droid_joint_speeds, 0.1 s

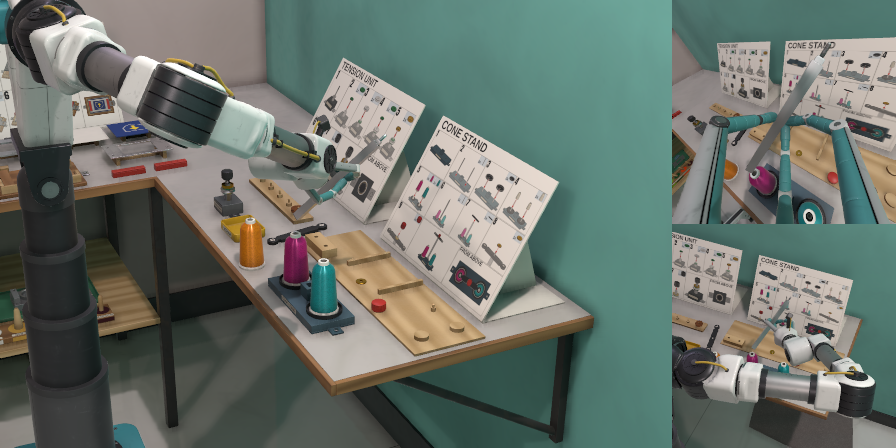R joints 103 78 -134 117 -109 -2 -41, 531 -183 255, 67 59 -45, 26 -76 -60, 9, tips 0 -18 199, 5 5 197, -5 5 196. Torso joints 462. Base. Camera -213 -1968 1037, 34 84 -41, 93 -38 0

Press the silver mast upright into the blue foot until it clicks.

[0.01, 0.14, 0.06, 0.09, -1.91, -0.30, 1.40, 1.00, 0.000, 0.000, 0.000, 0.000, 0.000, 0.000, 0.000, 0.000, 0.000, 0.001, 0.000, 0.000, 0.00]
